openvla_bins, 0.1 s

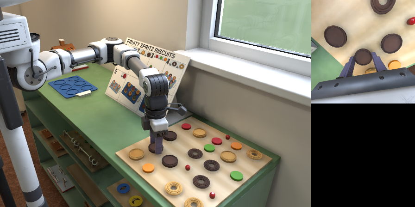R 1 143 878, 0 89 46, 30 44 -85, 50. Camera 560, 0 -89 -46

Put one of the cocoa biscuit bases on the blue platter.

128 122 125 128 128 128 110
